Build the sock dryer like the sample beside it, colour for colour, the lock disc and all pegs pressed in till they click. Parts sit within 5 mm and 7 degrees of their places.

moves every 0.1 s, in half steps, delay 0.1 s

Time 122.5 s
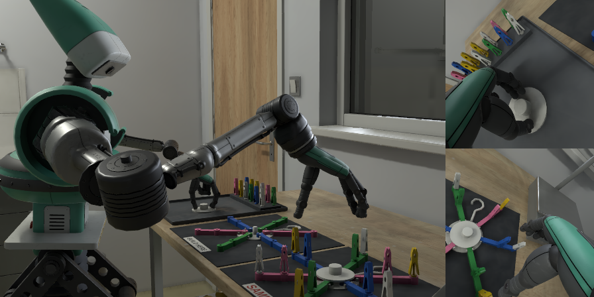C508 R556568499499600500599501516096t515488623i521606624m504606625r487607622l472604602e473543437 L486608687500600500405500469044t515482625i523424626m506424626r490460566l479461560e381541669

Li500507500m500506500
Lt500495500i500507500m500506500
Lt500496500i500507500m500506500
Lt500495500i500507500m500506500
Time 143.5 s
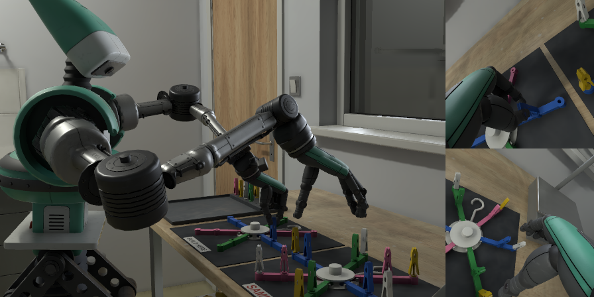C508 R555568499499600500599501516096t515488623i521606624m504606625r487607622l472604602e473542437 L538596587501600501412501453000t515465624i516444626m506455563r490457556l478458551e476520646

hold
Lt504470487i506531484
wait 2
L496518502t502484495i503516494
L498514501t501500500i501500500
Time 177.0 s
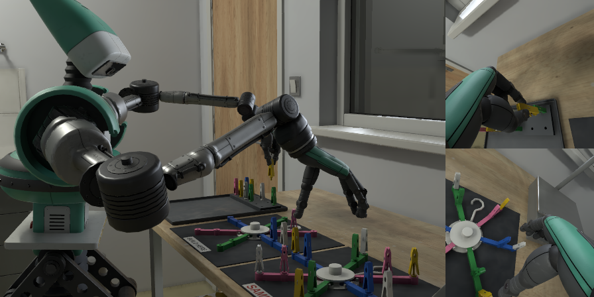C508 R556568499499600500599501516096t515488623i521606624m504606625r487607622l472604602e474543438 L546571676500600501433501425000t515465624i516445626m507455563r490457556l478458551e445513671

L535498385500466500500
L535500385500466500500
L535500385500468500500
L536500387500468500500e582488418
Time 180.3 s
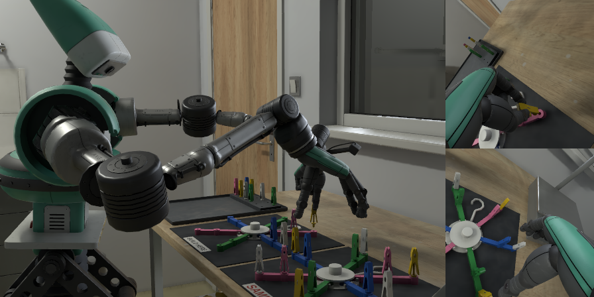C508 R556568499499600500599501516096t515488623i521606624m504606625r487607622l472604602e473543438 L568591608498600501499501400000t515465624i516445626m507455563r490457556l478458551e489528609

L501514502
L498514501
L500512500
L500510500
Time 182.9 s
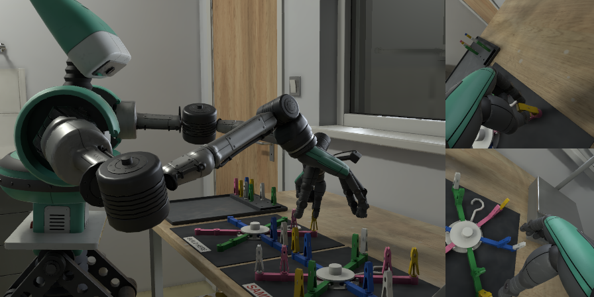C508 R556568499499600500599501516096t515488623i521606624m504606625r487607622l472604602e474543438 L568594608498600501500501400009t515471624i516438626m507455564r490458557l478459552e489531609

L489450523499508498500t500501500m500501504l501501503
L479452548499516498500m500502505r500500503l501502505
L468464571499524498500m500502504r500500502
L459480593499530498500r500500502e451460628
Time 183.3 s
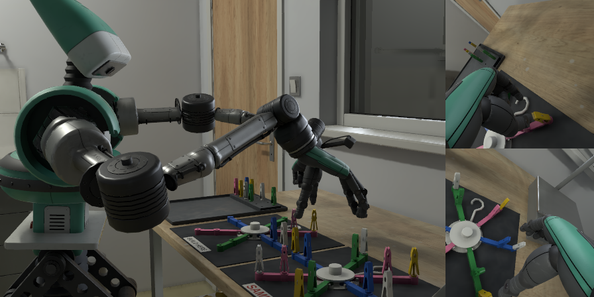C508 R556568499499600500599501516096t515488623i521606624m504606625r487607622l472604602e474543438 L565585615500600500491500400013t515474624i515433625m507457570r490460562l479461557e485523629

L454492607500536500500m500500502r500500502e433468628
L450500611498540501500r500500502l500500501e422482623
L450502611498540501500m500499501r500500502e415490608
L451500610501538502500
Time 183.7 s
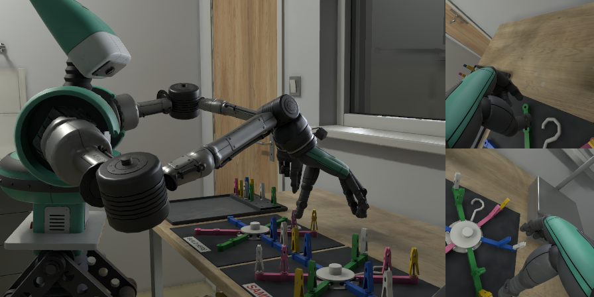C508 R556568499499600500599501516096t515488623i521606624m504606625r487607622l472604602e474543438 L555584639500600500464500407013t515473624i515433625m507458572r490460565l479461559e468518656

L452496612500538500500m499499501
L448504612500538500500m499499501
L450500613500538500500m500499501
L452500612500538500500m500499501
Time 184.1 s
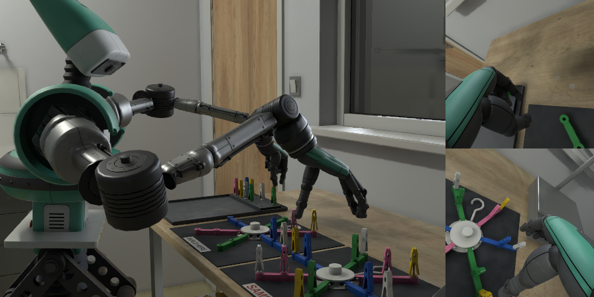C508 R556568499499600500599501516096t515488623i521606624m504606625r487607622l472604602e473543438 L544583663500600500439500421013t515473624i515433625m506457573r490460566l478461560e446520672

L452498612500538500500
L452498612500538500500
L453500610500538500500
L457504599502534499500
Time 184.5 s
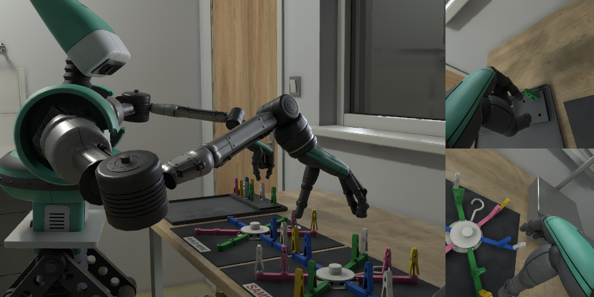C508 R556568499499600500599501516096t515488623i521606624m504606625r487607622l472604602e473543438 L534583687500600499419500441014t515473624i515433625m506457574r490460566l478461560e427525678

L464508582502528499500
L476510556500518500500
L488510530500510500500
L495506512
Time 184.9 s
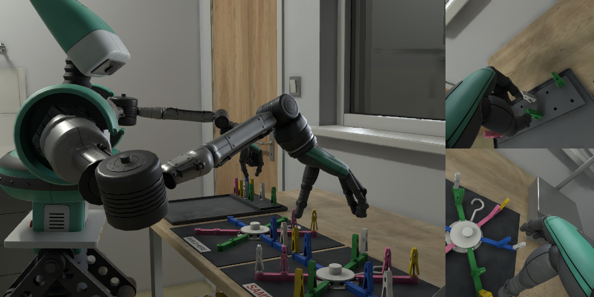C508 R556568499499600500599501516096t515488623i521606624m504606625r487607622l472604602e473543438 L527585703500600499410500457014t515473624i515433625m506457574r490460566l478461560e422527679

hold
hold
L500500500
L500502500
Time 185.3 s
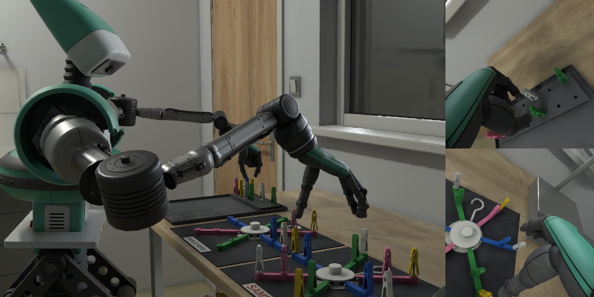C508 R556568499499600500599501516096t515488623i521606624m504606625r487607622l472604602e473543438 L527586704500600500409500458014t515473624i515433625m506457574r490460566l478461560e422527679

L500508500
L502516499501500502500
L502528499
L502536499
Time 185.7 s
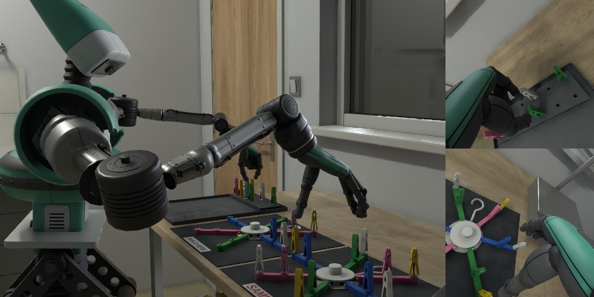C508 R556568499499600500599501516096t515488623i521606624m504606625r487607622l472604602e473543438 L527588704500600500409500458014t515473624i515433625m506457574r490460566l478461560e422527679

L499536498
L499528498
L498518501
L500508500
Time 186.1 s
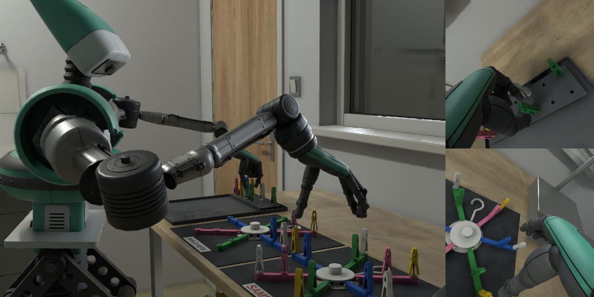C508 R556568499499600500599501516096t515488623i521606624m504606625r487607622l472604602e473543438 L527596703499600500409500458014t515473624i515433625m506457574r490460566l478461560e424528678

L500504500
hold
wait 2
Lt500496500i500504500
hold
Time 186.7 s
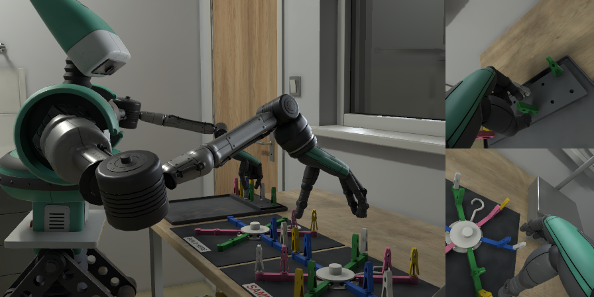C508 R556568499499600500599501516096t515488623i521606624m504606625r487607622l472604602e473543438 L527596703499600500409500458014t515473624i515433625m506457574r490460566l478461560e424528678

Lt500496500i500504500
Lt500496500i501504500
Li501504500
Lt500496500i500504500
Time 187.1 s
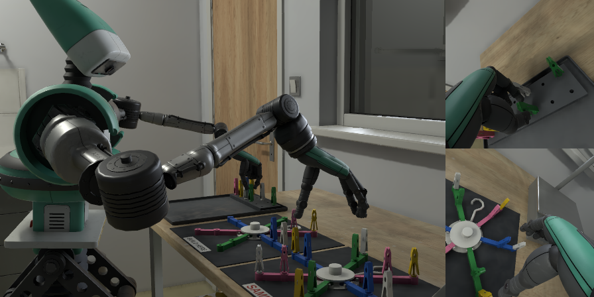C508 R556568499499600500599501516096t515488623i521606624m504606625r487607622l472604602e473543438 L527596703499600500409500458007t515468624i515437625m506457574r490460566l478461560e424528678

Lt500496500i500504500
Lt500496500i500504500
Lt500499499i500502499
Lt500495498i501506498m500500499r500500499l501500499
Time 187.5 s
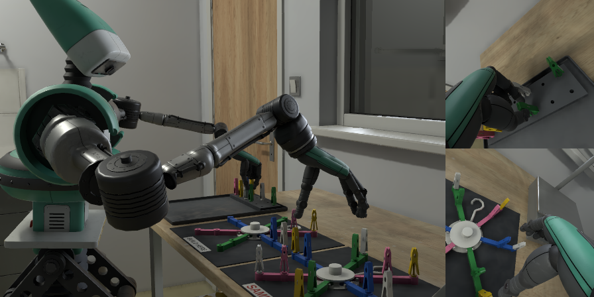C508 R556568499499600500599501516096t515488623i521606624m504606625r487607622l472604602e473543438 L527596703500600500409500458002t515465625i516441626m506456574r490460566l478461560e424528678

Lt501490497i502509497m500500497r500500497l501500497
Lt501489497i502510497
Lm500500497r500500497l501500497
Lt501490497i501511497m500500497r500500497l501500497
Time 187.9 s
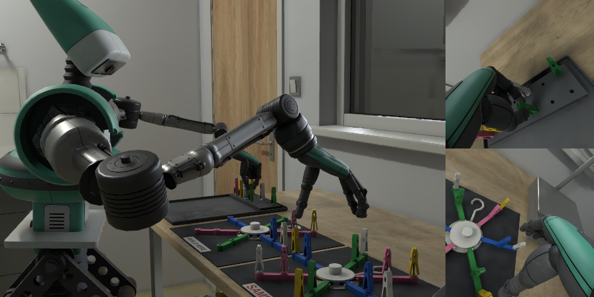C508 R556568499499600500599501516096t515488623i521606624m504606625r487607622l472604602e473543438 L527596704499600500409500458000t515464624i516442625m506456571r490460563l479461557e424528678

Li501511496m500500497
Lm500500497r500500497l500500498
hold
L500496500t502481493i503517493m500500497r500499498l500499498
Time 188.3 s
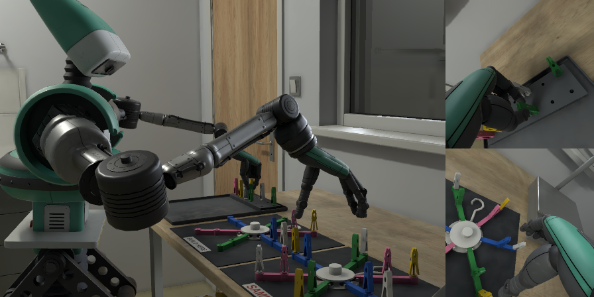C508 R556568499499600500599501516096t515488623i521606624m504606625r487607622l472604602e473543438 L527596703500600500409500458000t515465624i516443625m506456568r490460560l479461554e424528678

L500490500t503472487i505526487m500500497
L500474500t504471486i506527486m500500497r500499499
L497452499t504471487i506528486m500499498r500499499l500499499
L500428496500502500500m500499498
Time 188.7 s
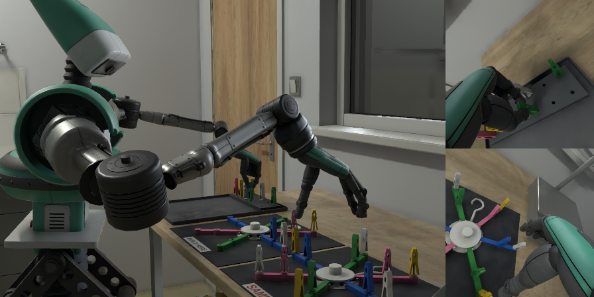C508 R556568499499600500599501516096t515488623i521606624m504606625r487607622l472604602e473543438 L527594704500600500409500458000t515463624i516443625m506456565r490460558l479460553e423528679

L502410490500504500500r499499499l500499499
L505414473500512500500
L511432446500522500500
L518456418500534500500r500499499l500499499
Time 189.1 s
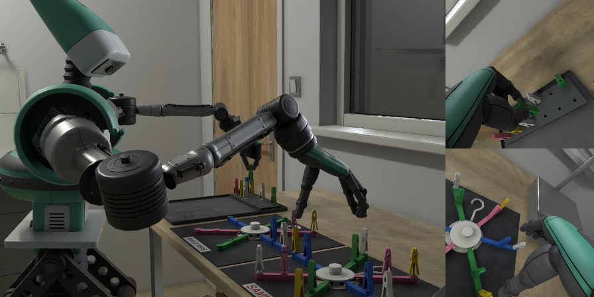C508 R556568499499600500599501516096t515488623i521606624m504606625r487607622l472604602e473543438 L528575699500600500407500464000t515463624i516443625m506455563r490459557l478459551e421526679

L523480396500544500500
L527494382500548500500e520492499
L526500376499550498500e528490498
L526500376499552498500e532488498
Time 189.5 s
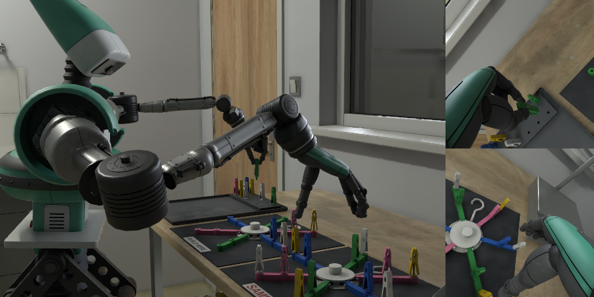C508 R556568499499600500599501516096t515488623i521606624m504606625r487607622l472604602e473542438 L533571676500600501400500496000t515463624i516443625m506455563r490458556l478458551e425524678

L526500376500552500500e543490492
L525502379500550500500e550490489
L525506383500548500500
L523516400499542498500
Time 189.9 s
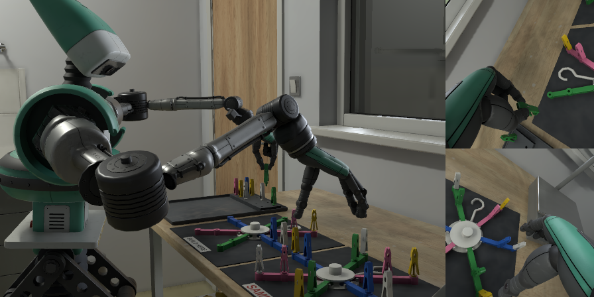C508 R556568499499600500599501516096t515488623i521606624m504606625r487607622l472604602e473543438 L538571653501600501404501529000t515463624i516443625m506455563r490458556l478458551e433522677

L516536423499532498500
L509556451499520498500
L505572478500510500500
L502568495
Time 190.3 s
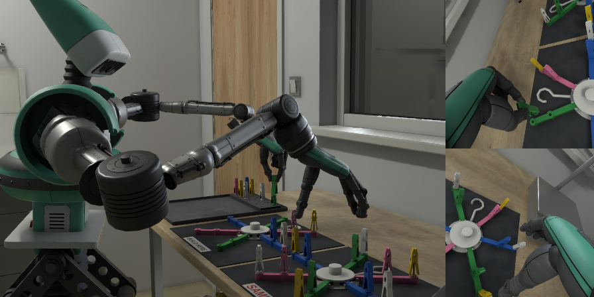C508 R556568499499600500599501516096t515488623i521606624m504606625r487607622l472604602e473543438 L542578635502600501415501552000t515463624i516443625m506455563r490458556l478458551e442524674

L500550500e504506498
L500528500
L500510500
hold
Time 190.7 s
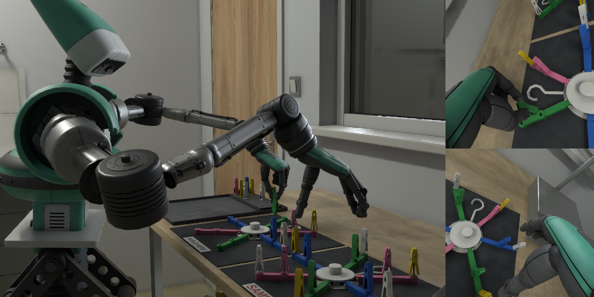C508 R556568499499600500599501516096t515488623i521606624m504606625r487607622l472604602e473542438 L542590634502600501415501553000t515463624i516443625m506455563r490458556l478458551e444526673

hold
L497500504497502499500
L495502504497504499500
L497508504
